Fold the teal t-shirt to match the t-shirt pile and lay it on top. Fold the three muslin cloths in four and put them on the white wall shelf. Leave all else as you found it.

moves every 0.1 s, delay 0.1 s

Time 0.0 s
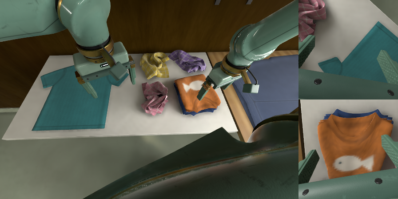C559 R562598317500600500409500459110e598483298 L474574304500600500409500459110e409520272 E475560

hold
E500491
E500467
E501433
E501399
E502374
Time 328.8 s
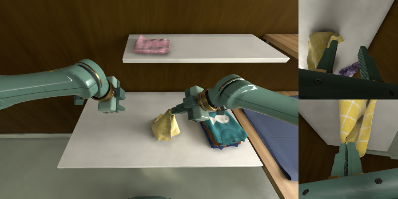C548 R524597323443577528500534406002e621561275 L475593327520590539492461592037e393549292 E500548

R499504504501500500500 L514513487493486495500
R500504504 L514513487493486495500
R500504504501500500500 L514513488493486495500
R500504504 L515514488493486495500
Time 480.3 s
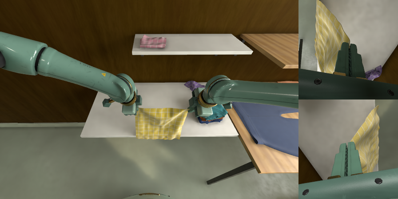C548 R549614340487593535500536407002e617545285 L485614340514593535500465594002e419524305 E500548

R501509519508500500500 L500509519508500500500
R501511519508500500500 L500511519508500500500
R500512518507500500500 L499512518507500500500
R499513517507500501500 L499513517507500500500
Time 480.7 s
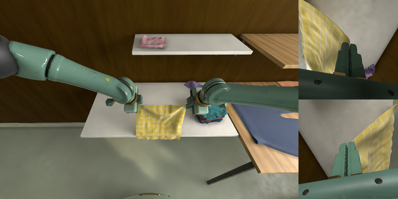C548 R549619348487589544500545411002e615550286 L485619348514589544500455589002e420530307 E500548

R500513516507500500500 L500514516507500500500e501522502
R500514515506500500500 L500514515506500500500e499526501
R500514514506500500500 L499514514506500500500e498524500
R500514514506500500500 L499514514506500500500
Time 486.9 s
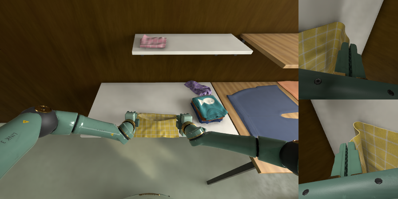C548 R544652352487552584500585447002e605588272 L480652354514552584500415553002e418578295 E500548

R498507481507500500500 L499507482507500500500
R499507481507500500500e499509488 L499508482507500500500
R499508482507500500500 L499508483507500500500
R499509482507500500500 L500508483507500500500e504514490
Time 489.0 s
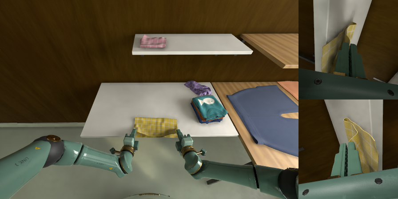C548 R542658335487535593500594465002e604597260 L479662336514533593500406533002e420593283 E500548

R498489510495499500500 L501501503495501500500
R499490510495500501500 L500501503495501500500
R498490510495500501500 L499502502495500500500
R498490509494500500500 L500501502496500500500
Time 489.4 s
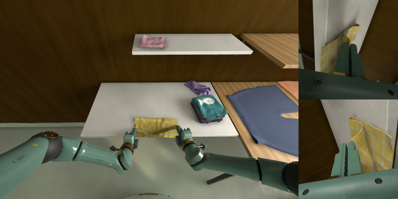C548 R541654339486541590499591458002e606593263 L479663337515540591500408540002e419591285 E500548

R499491508495500500500 L500500502497500500500e501494506
R499493505497500500500 L500500501497500500500
R500497502 L500501500
hold
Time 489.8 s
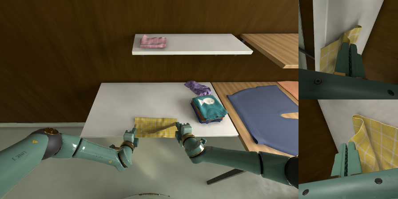C548 R541651342486546588500589454002e606591266 L479663337515543589500410544002e419589286 E500548

hold
hold
R500502498499500500500
R500505497 L500500500499500500500
R501509495 L501500499
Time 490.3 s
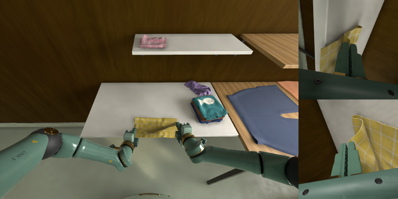C548 R541652341486547587500588453002e606591266 L479664338515544589500410544002e419589286 E500548

R501512493e497503499 L501500499498500500500
R501513492 L500501499
R501513493 L500501500498499500500
R501514493 L500502500
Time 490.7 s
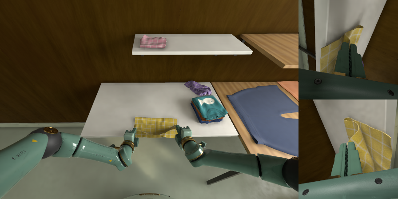C548 R542658339486546587500588453002e605593264 L479664337514546588500411546002e419589287 E500548

R501514494 L501502500499500500500
R502514494499501499500 L500503499
R502513495 L500503499
R502511496500500500500
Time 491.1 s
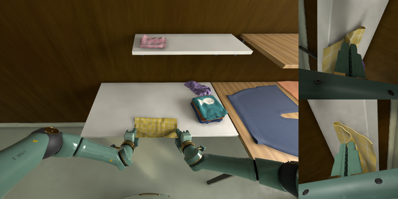C548 R542663336487547587500588452002e603596263 L479665337514546587500412547002e420589286 E500548

R501508497 L500501500
R500504498 L500501500
hold
hold
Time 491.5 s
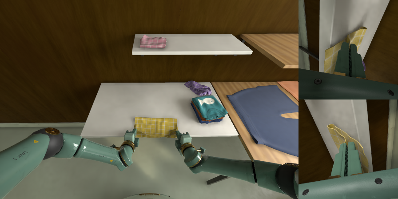C548 R543666336486547587500588453002e602596262 L479666337514546587500412547002e420590286 E500548

hold
R500500500
R500501500 L499501500
R500502500 L499502500
R500502500 L500502500
L500501500
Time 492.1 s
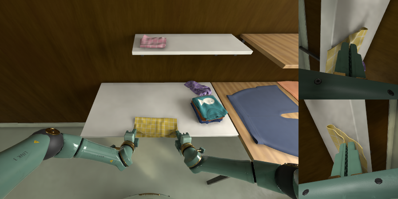C548 R543666336486547587500588453002e602597262 L479666337514546588500412547002e420590286 E500548

R500502499 L500502499
R500503499 L500502499
R500500500 L500499500
hold
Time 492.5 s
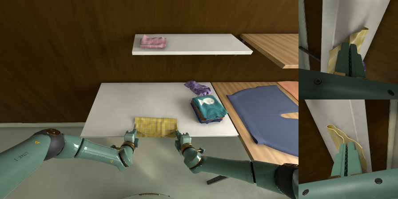C548 R542667336487546588500588453002e602597262 L479667337514546588500412547002e420590286 E500548

hold
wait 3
R500500499
L500501499
L500502499
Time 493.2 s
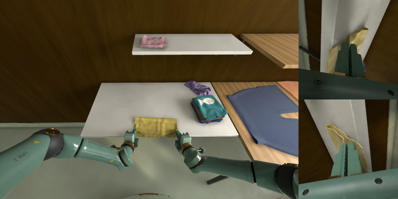C548 R542666336486547587500588453002e602597262 L479667337514546587500412547002e420590286 E500548

L500502499
L500503499
L500500500
hold
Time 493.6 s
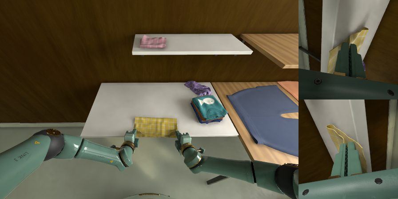C548 R543666336486547587500588453002e602597262 L479667338514546588500411546002e420591286 E500548

hold
hold
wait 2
L500500498
R500500499 L500500497
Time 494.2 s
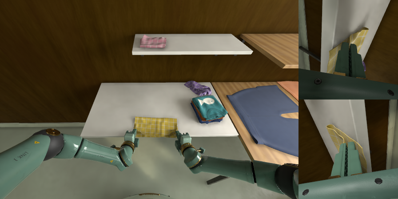C548 R543666336486547587500588453002e602597262 L479667337514546588500412547002e420590286 E500548

R500500497 L500500496
R500500496 L500500496
R500500497 L500500495
R500500497 L500500495
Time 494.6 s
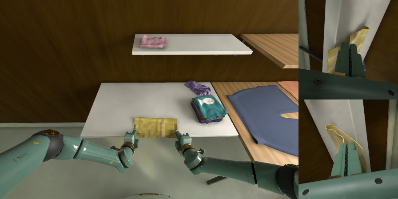C548 R543666335486547587500588453002e602597262 L479667336514546588500412547002e420591285 E500548

R500500496 L500501495
R500500496 L500501495
R500500497 L500501494
R500500497 L500501494
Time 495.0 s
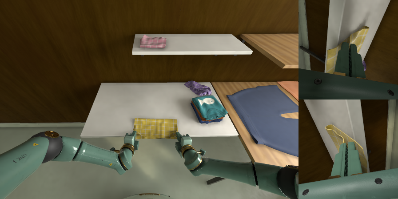C548 R543666333486547587500588453002e603597261 L479667334514546588500411546002e419592284 E500548

L500501496
R500500498 L500501497
hold
hold
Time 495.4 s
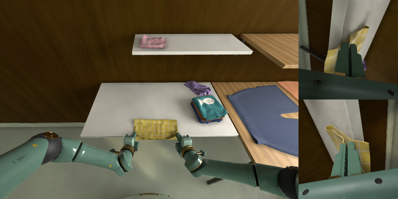C548 R543667332486547587500588453002e603597260 L479667333514546588500411546002e419592284 E500548

L500501499
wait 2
R499498499502500500500 L500499498501500500500
R499496497504500500500 L500498497503500500500
R500496495506500500500 L500497496505500500500
R501497493508500500500 L500497495507500500500
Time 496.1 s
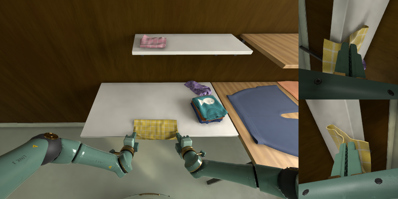C548 R542666332486544589500590456002e603598259 L479666332514544589500410544002e419593282 E500548

R501499492509500500500 L500498494508500500500
R500500492508500500500 L500499492508500500500
R500500492507500500500 L500500493508500500500
R500500493507500500500 L500500492508501499500
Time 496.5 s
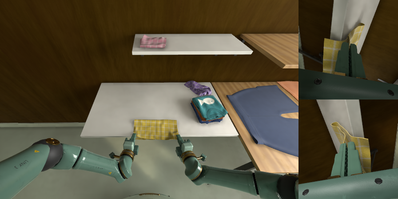C548 R543665329486533593500594466002e601600255 L479666329514534593500406534002e420597279 E500548

R500501492508500500500 L499500492507501500500
R500501492508500500500 L499501492507500500500
R500501493506500500500 L500501493506500500500
R500500495504500500500 L501501494505500500500
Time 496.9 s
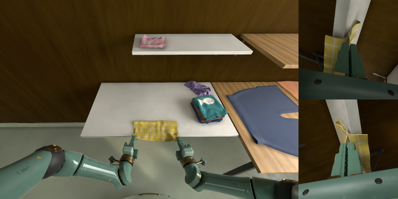C548 R543666326486523596500597477002e599603252 L479666326514524596500403525002e422600275 E500548

hold
R500500499501500500500
R500500500
hold
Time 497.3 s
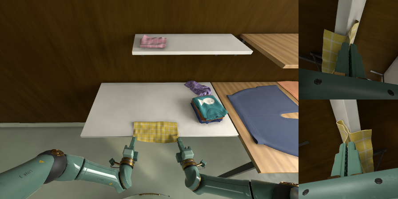C548 R543666325486521597500598479002e598603252 L479667325514521597500402522002e422601274 E500548

hold
hold
hold
hold
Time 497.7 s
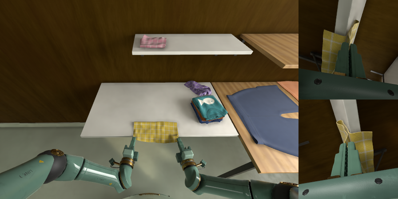C548 R543666325486521597500598479002e598604252 L479667325514521597500402522002e422601274 E500548

hold
hold
hold
hold
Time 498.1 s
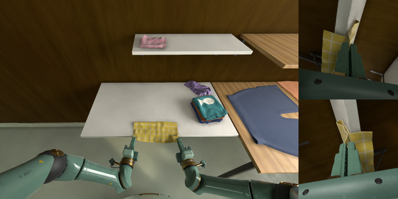C548 R543666325486521597500598479002e598603252 L479667325514521597500402522002e422601274 E500548

R500501500500500500511
hold
R500501499
hold
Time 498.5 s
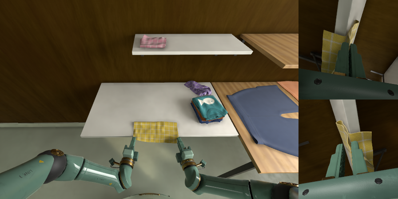C548 R543666325486521597500598479013e598604252 L479667325514521597500402522002e422601274 E500548

R501500495
R503499491500500500503
R505498486
R505498483
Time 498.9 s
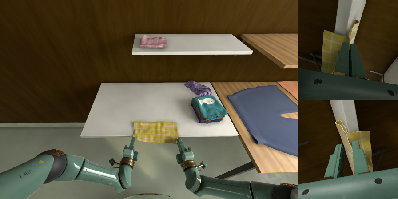C548 R544666322486521597500598479016e599603250 L479667325514521597500402522002e422601274 E500548

R503499488
R501499495
hold
hold
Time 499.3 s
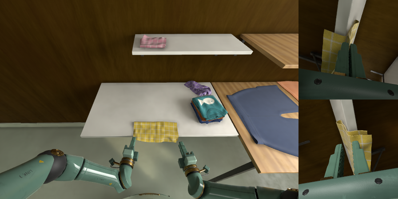C548 R545666318486521597500598479016e601603248 L479667325514521597500402522002e422601274 E500548

hold
R500495500499498497503
R500489501498496494509
R499483501496493491500e519484511
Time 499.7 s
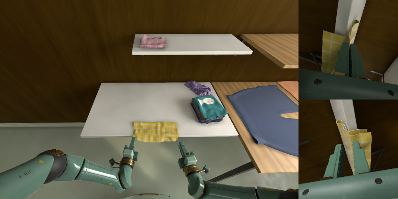C548 R545665318485522596503598478025e603601249 L479667325514521597500402522002e422601274 E500548

R497480502494491489506
R496480502493490487500
R494482503493490487503
R492487503494490487500
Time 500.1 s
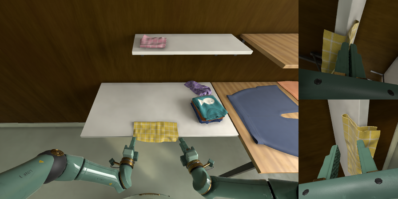C548 R543657319478533592522593471034e611593254 L479667325514521597500402522002e422601274 E500548

R491491504494490487500
R490494505493490487500
R487494507493490487500
R484495509494490487500
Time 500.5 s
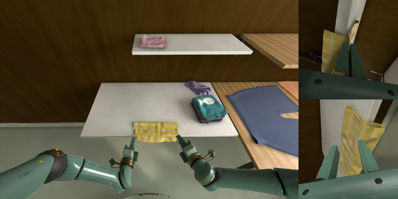C548 R539653321473547584543584467034e613588260 L479667325514521597500402522002e422601274 E500548

R480496510494490487503
R478496512493490486500
R476496513493490486500e483491533
R475496513493490487500e480490534
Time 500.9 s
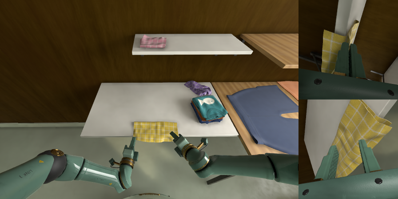C548 R531652325472559576563570468037e608585272 L479667325514521597500402522002e422601274 E500548

R474497514493491487500e476490534
R473497515493491487500
R471497515493490486500
R471498515493490486500
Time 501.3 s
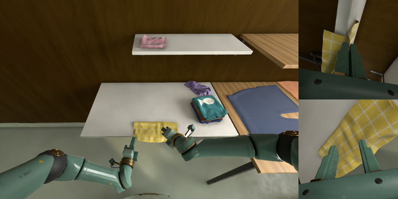C548 R520651331475571566579554472037e597581285 L479667325514521597500402522002e422601274 E500548

R472498515493490487500
R473498514493491487500
R473498513493491487500
R474499512493491487500
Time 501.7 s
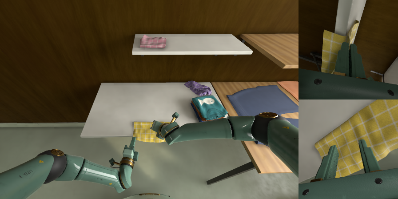C548 R508650337482581555592535479037e582576296 L479667325514521597500402522002e422601274 E500548

R475500511493491487500
R477502510494492489500
R477504510495493491500
R478508509496494493500
